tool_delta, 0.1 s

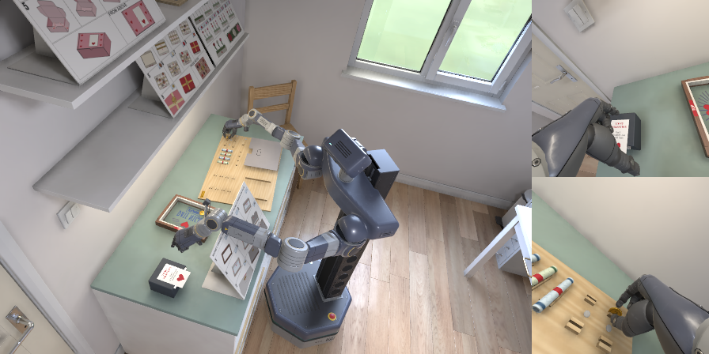R -109 1387 1723, -24 97 3, -96 -24 12, 5, tips 15 32 125, 16 61 126, 6 44 74, -10 40 66, -21 39 60. L -206 1220 809, -4 99 13, 98 2 17, 64, tips 15 7 125, 15 -101 125, 6 -44 74, -9 -40 66, -21 -40 60. Base. Camera 1422, 7 70 71, 100 -9 0

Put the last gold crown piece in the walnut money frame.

R499500500500500500495t500506500i500495500m500500500r500499499l500500499 L500500500500500500499t501500500i500500500m500500500l500500500 B500500500
